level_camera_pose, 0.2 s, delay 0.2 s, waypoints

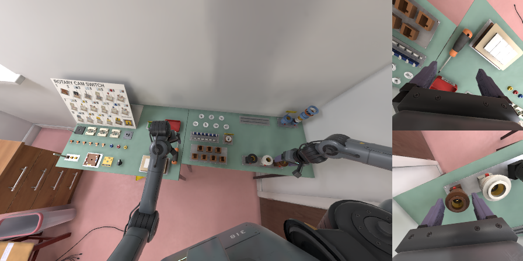R 490 742 123, 0 100 0, -95 0 31, 65. L -144 695 211, 0 100 0, -94 0 -33, 94. Base. Camera 821, 0 92 39, 100 0 0
R622686281500600500405500531065 L464674303500600500406500467094 B500500500

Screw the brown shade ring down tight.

R623685281
